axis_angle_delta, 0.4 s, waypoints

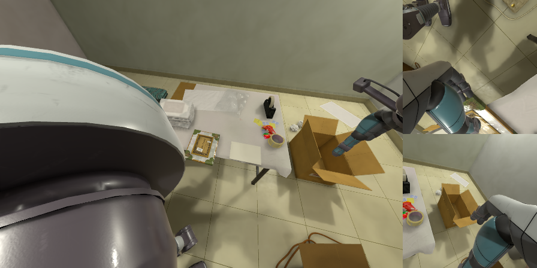R 679 52 450, 0 0 -100, 100 0 0, 119, tips 21 -14 152, 30 130 154, 6 130 155. L 222 483 73, 84 42 -35, 12 49 87, 48, tips 21 -24 153, 30 -92 155, 6 -92 155. Camera 162 66 789, 29 54 -79, 88 -47 0

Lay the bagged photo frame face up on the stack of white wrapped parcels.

right position: 0.0 0.0 0.1; rotation: 0.14 -0.99 0.10 0.1
left position: -0.5 -0.3 -4.0; rotation: 0.68 -0.25 -0.69 26.4; gripper: 4.8; thumb: 0.0 0.0 0.0; index: 0.0 0.0 0.0; middle: 0.0 0.0 0.1
